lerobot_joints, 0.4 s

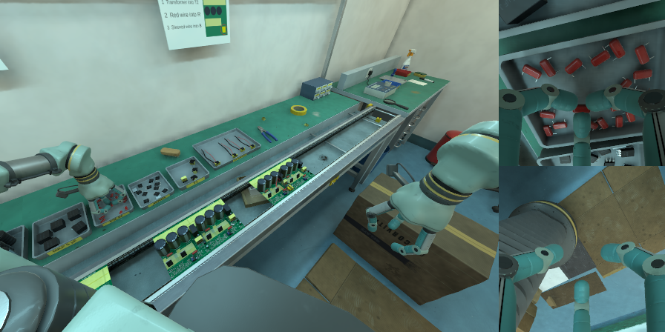R joints 120 42 -121 120 -96 79 -43, 420 -154 288, 1 5 -100, 0 -100 -5, 46, tips 0 -30 146, 27 16 146, -27 15 147. L joints 92 92 -117 82 -110 77 48, 294 691 88, 0 1 -100, 17 98 1, 11, tips 0 13 132, 12 -7 132, -12 -7 132. Torso joints 370. Base. Head 22 42. Camera 95 71 686, 69 26 -68, 38 -93 3
{"right_j1.pos": 119.7, "right_j2.pos": 41.7, "right_j3.pos": -120.6, "right_j4.pos": 119.6, "right_j5.pos": -96.3, "right_j6.pos": 79.0, "right_j7.pos": -43.4, "right_grip.pos": 32, "right_thumb_x.pos": 0.0, "right_thumb_y.pos": -30.4, "right_thumb_z.pos": 146.1, "right_index_x.pos": 26.8, "right_index_y.pos": 15.7, "right_index_z.pos": 146.4, "right_middle_x.pos": -27.0, "right_middle_y.pos": 15.5, "right_middle_z.pos": 146.5, "left_j1.pos": 91.9, "left_j2.pos": 92.3, "left_j3.pos": -116.6, "left_j4.pos": 82.2, "left_j5.pos": -110.4, "left_j6.pos": 76.9, "left_j7.pos": 48.4, "left_grip.pos": 8, "left_thumb_x.pos": 0.0, "left_thumb_y.pos": 13.0, "left_thumb_z.pos": 132.2, "left_index_x.pos": 11.8, "left_index_y.pos": -6.6, "left_index_z.pos": 131.9, "left_middle_x.pos": -11.7, "left_middle_y.pos": -6.7, "left_middle_z.pos": 131.8, "t1.pos": 370.4, "forward.pos": 0.0, "left.pos": 0.0, "turn_left.pos": 0.0, "pan.pos": 22.1, "tilt.pos": 42.1}

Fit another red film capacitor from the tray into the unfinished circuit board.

{"right_j1.pos": 119.1, "right_j2.pos": 43.7, "right_j3.pos": -117.3, "right_j4.pos": 118.1, "right_j5.pos": -92.3, "right_j6.pos": 77.7, "right_j7.pos": -58.5, "right_grip.pos": 32, "right_thumb_x.pos": 0.0, "right_thumb_y.pos": -31.2, "right_thumb_z.pos": 146.1, "right_index_x.pos": 26.9, "right_index_y.pos": 15.7, "right_index_z.pos": 146.3, "right_middle_x.pos": -26.9, "right_middle_y.pos": 15.3, "right_middle_z.pos": 146.5, "left_j1.pos": 94.7, "left_j2.pos": 95.2, "left_j3.pos": -108.9, "left_j4.pos": 91.2, "left_j5.pos": -119.4, "left_j6.pos": 90.6, "left_j7.pos": 50.0, "left_grip.pos": 0, "left_thumb_x.pos": 0.0, "left_thumb_y.pos": 10.7, "left_thumb_z.pos": 130.9, "left_index_x.pos": 7.6, "left_index_y.pos": -5.0, "left_index_z.pos": 129.5, "left_middle_x.pos": -8.5, "left_middle_y.pos": -5.2, "left_middle_z.pos": 130.1, "t1.pos": 370.4, "forward.pos": 0.0, "left.pos": 0.0, "turn_left.pos": 0.0, "pan.pos": 22.0, "tilt.pos": 42.1}
